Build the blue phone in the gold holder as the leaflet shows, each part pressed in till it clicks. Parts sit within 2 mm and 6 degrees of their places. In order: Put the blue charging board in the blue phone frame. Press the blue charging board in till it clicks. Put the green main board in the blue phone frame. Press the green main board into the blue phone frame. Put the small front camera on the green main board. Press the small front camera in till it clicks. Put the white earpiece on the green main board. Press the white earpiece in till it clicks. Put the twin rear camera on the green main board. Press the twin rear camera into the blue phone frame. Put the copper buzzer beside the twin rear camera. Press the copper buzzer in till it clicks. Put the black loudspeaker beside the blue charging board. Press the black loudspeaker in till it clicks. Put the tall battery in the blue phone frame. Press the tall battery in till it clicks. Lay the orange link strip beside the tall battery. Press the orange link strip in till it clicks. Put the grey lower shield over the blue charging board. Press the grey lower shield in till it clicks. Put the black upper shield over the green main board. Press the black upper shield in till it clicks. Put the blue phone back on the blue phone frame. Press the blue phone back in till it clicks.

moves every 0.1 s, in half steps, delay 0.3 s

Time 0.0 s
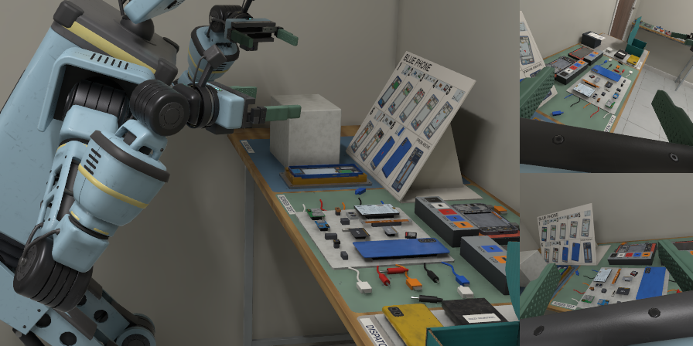C516 R509568599580508560560508420110e423629559 L508563740552514416415498447110e446616821

hold
B500499500
B499496499
B499493498
B499489498
B498485498
B497482497
B497479496
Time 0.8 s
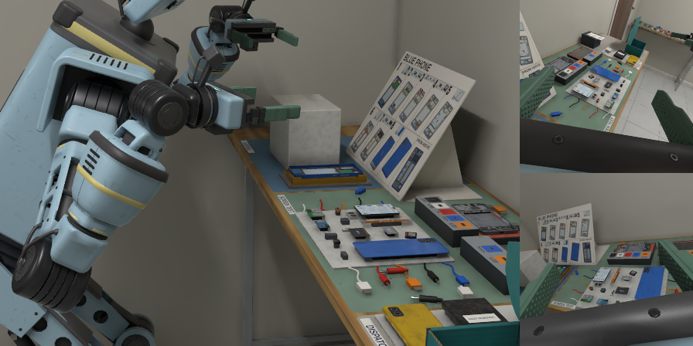C516 R509568598580508560559508420110e423629557 L508563739552514415415498448110e446616820

B496476495
B496473495
B496470494
B495468494
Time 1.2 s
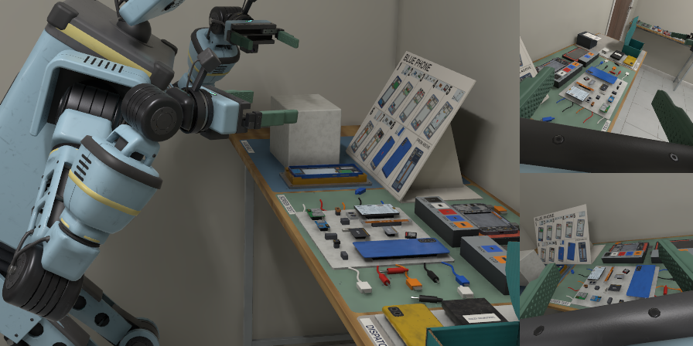C516 R508568589580508559559508419110e421629550 L508563730551514415414498448110e447616812

B495466494
B495465493
B495464493
B495463493
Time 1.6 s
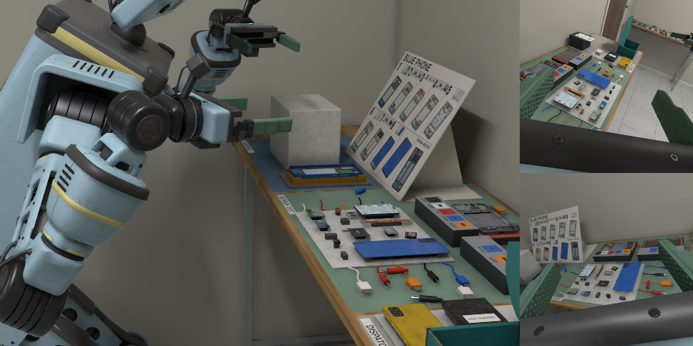C516 R505568574581508558557508418110e418629536 L508563715549514414414497450110e448616798

B494462493
B494462493
B494462493
B495463493
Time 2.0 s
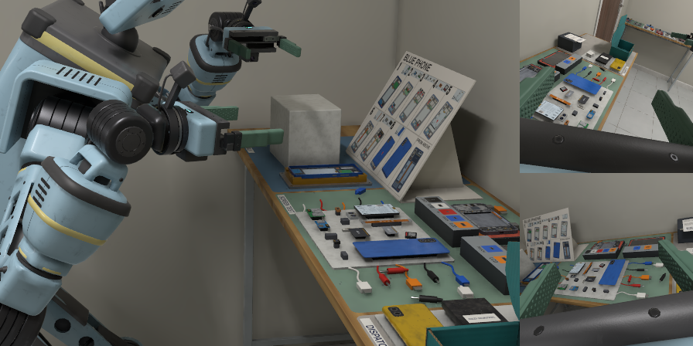C516 R502568556583508556555508417110e414629520 L507563697548514413412497452110e450616781

B495464493
B495465493
B495467493
B495468494
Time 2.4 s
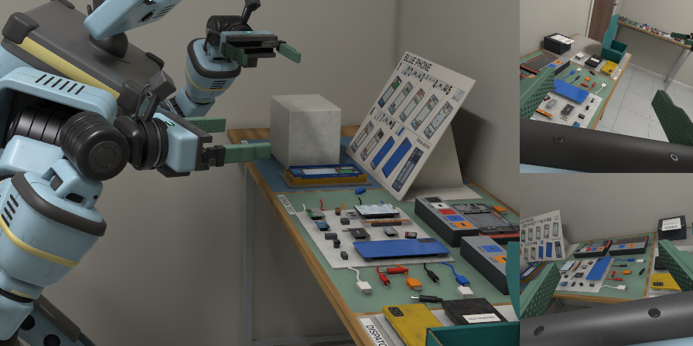C516 R498568537584508554554508416110e409629503 L506563677546514412411498454110e451616763

B495470495
B496473495
B497476495
B497479496
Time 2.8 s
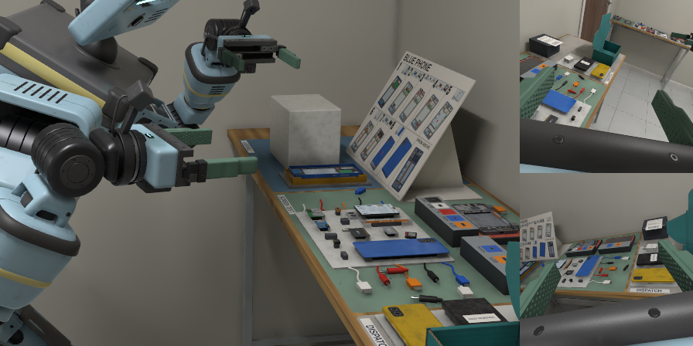C516 R494568519585508552552508415110e404629487 L505563660544514411411498455110e451616747

B497482497
B498485497
B498489497
B499492498
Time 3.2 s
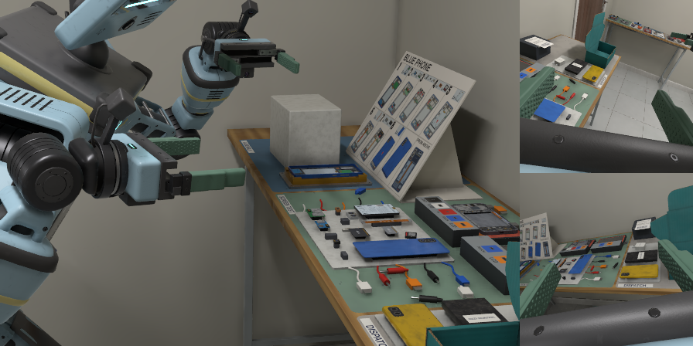C516 R491568507586508551551508414110e401629476 L504563647543514411410498457110e452616735

hold
hold
hold
hold
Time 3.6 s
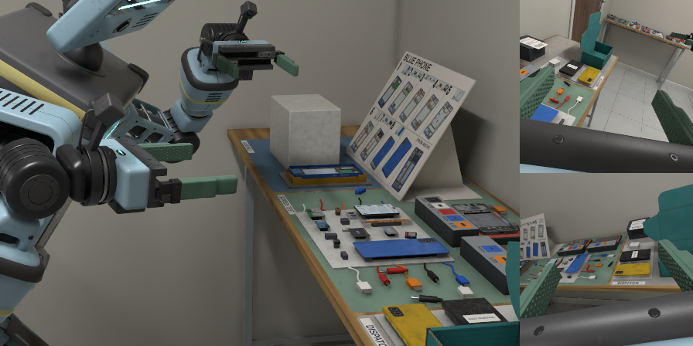C516 R489568501586508551550508414110e399629471 L504563641542514410410498457110e452616729

hold
hold
hold
hold
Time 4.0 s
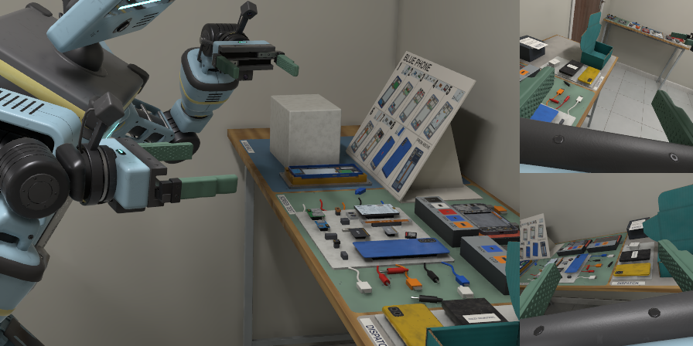C516 R489568501586508551550508414110e399629471 L504563641542514410410498457110e452616729

L522506503510478507500
L543514507523456513500
L547514509525446517500e531420515
L546512511523442520500e560432489
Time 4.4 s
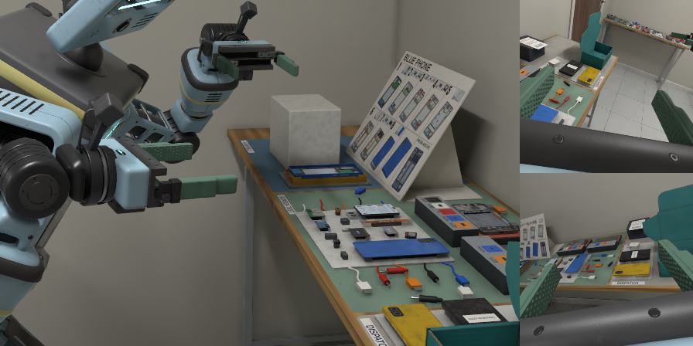C516 R489568501586508551550508414110e399629471 L504563641544515411410497456110e452616729

L546512511521440523500
L543510511518440527500
L541510510516440527500
L539512509513440530500e578428436
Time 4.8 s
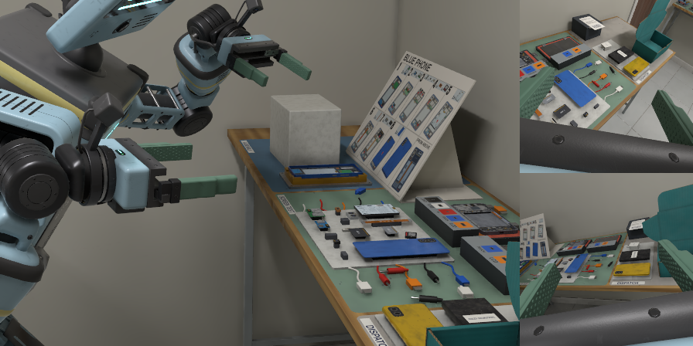C516 R489568501586508550550508414110e399629471 L515566643571537440437498423110e459600731

L540512512510440533500e556414448
L542512513506442530500e538412458
L543514514503444528500e526416460
Re500500500 L543514514500450526500e519430464
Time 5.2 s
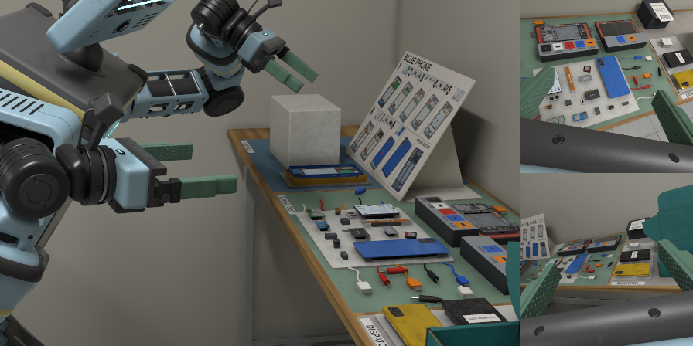C516 R489568501586508550550508414110e399628471 L524569645579558481478498403110e477586719

L528510509499470516500e508460481
hold
hold
hold
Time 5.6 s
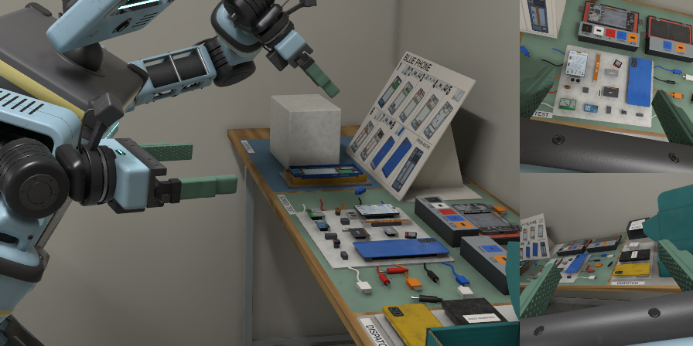C516 R489568501586508550550508414110e399628471 L534571648567574512517500402110e484568710

L500532500500500500460e491502513
L502566501501500498460e481498526
L502590501501502496460e480514530
Re500500500 L499602502502502494460e486538524
